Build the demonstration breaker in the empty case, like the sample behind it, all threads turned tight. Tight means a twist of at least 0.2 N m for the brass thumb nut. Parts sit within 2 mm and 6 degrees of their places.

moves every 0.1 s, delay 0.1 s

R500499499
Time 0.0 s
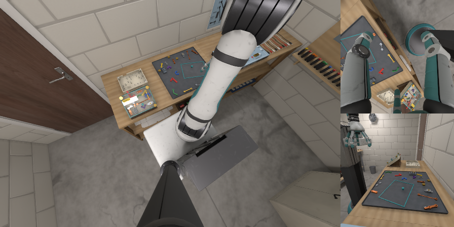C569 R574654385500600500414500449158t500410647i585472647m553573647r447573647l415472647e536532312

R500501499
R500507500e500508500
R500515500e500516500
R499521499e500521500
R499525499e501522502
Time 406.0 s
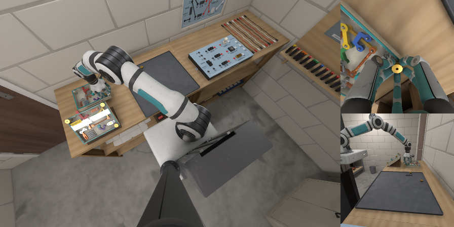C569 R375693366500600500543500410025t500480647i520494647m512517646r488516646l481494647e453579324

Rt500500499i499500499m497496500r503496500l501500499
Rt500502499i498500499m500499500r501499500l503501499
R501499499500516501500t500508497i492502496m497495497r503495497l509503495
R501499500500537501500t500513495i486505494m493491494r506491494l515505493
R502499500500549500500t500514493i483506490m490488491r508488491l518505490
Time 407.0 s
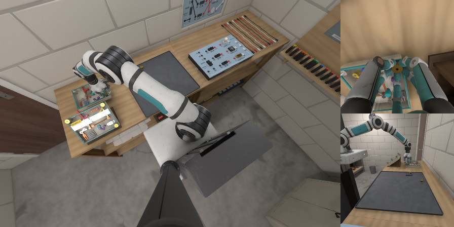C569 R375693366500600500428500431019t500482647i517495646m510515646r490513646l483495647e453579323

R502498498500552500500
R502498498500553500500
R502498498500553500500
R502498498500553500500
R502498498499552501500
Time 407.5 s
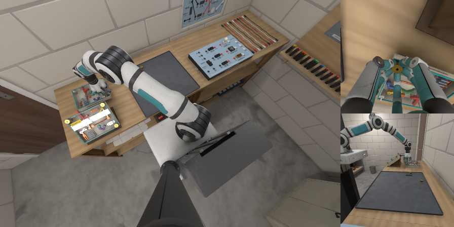C569 R375693366500600501403500523019t500482647i517495646m510515646r490514646l483495647e453579323

R501498498499552501500t500512494i485503492m492487492l518503490
R501498498500553500500
R501498497500553500500
R501498497500552500500
R501498498500552501500
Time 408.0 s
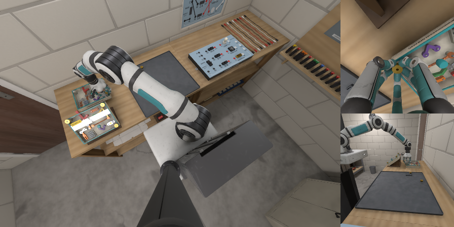C569 R375693366500600501466500594019t500483647i517495646m510516646r490514646l483495647e453579323

R501498498500553501500r509486491
R501498498499553501500
R500498498499552500500
R500498498500552500500
R500498498500553500500
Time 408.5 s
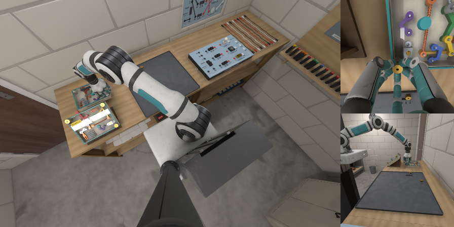C569 R375693366500600500561500580019t500483647i518495647m510516646r491514646l483495647e453579324

R500498498500553501500
R501498499500552501500
R501498499500552500500
R500498499500553500500t500511495m491486491r507487492
R500498499500542500500t500506497i491502495m495492495r504492495l509502495
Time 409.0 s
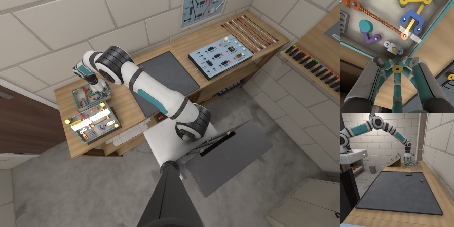C569 R375693366500600500600500492019t500482647i518495647m511515646r491514646l484495647e453579324

R501498499500520500500t500501500i499500500m499499500r500499500l501500500
R501498499500494500500t500500499i501500500m500501500r500501500l499500500
R501498499500469501500t500500499m500501500r499501500
R501499499500453501500t500499499l499500499
R501499500500448500500i500499500m501500500r499501500
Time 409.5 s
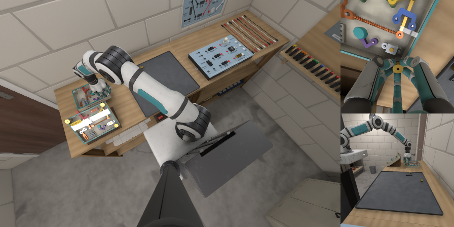C569 R375693366500600500599500515023t500481647i521495647m512518647r490515647l482495647e453579324

R501499500500448500500t500495500i503497499m503503499r498504499l496498500
R501499500500448500500t500495500i505497499m505505499r497506499l494498500
R502499500500448500500i503498499r496506499l495498500
R502499499500448500500m502502500r497503501
R502499499500448500500m499499500r499500501
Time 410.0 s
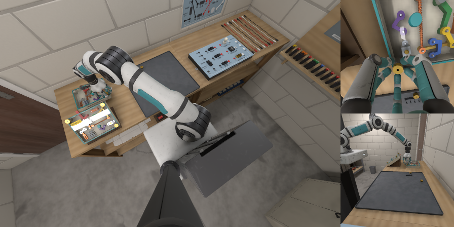C569 R375693366500600500542500591035t500475647i524492646m516522646r485521646l477493647e453579324

R501498500500448500500
R501499500500448500500
R502499500500448500500
R502499500500448500500
R501498500500448500500
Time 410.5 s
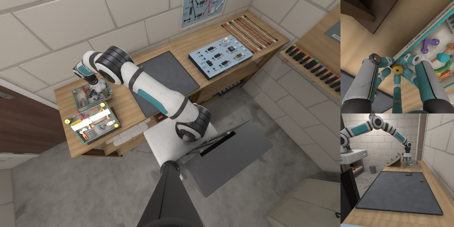C569 R375693366500600500447500585033t500475647i524492646m515520646r485520647l476493647e453579324

R501498499500448500500
R501499499500448500500
R501499500500448500500
R502499500500448500500
R502499500500448500500
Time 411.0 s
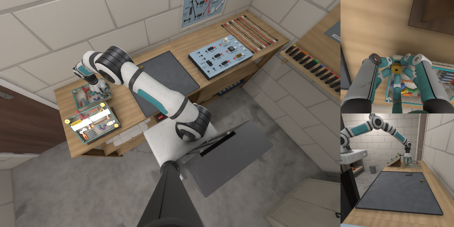C569 R375693366500600500400500503033t500475647i524492646m515520646r485520647l476493647e453579324

R501498499500448500500
R501498499500448500500
R501499500500448500500
R502499500500448500500
R502499500500448500500
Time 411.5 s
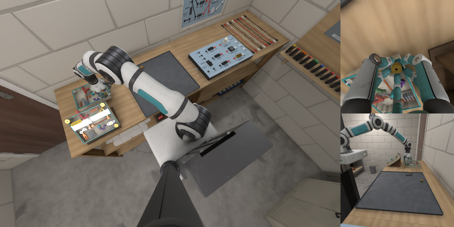C569 R375693366500600500442500418033t500475647i524492646m515520646r485520647l476493647e453579324

R502498499500448500500
R501498499500448500500
R501499499500447500500
R501499500500447500500t500502500i499500500m500499500r501498500l502500500
R502499500500448501500t500505500i496501500m498497500r503496500l505501500
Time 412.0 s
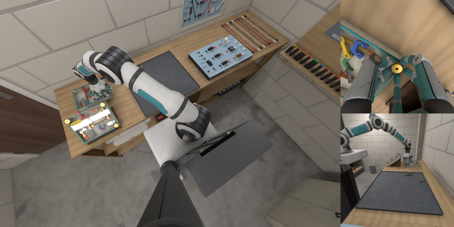C569 R374693366501600500537500407033t500476647i524492646m514520646r486520647l477493647e453579324

R502499500500452501500
R502498500500470500500t500505500i496501500m498497500r503496500l505501500
R501498499t500505500i496501500m498497500r503496500l505502500
R501499499t500501500i496501500m498497500r503496500l505502500
R501499499500500500500i501500500m497497501r503496500l501500500
